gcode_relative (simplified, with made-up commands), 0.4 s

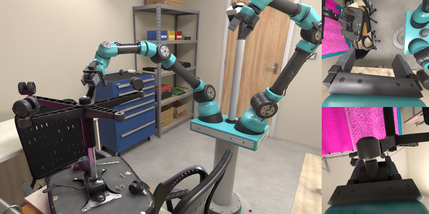R 835 -408 1205, 75 44 -49, -50 86 0, 48. L 332 118 1438, 24 -45 -86, -91 20 -36, 94. Camera 1364 525 1415, -71 -62 -32, -65 76 0

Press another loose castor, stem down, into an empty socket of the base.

T1 G91 G1 X-0.3 Y-0.6 Z-25.9 A0.4 B-0.7 C-0.1 S37.8
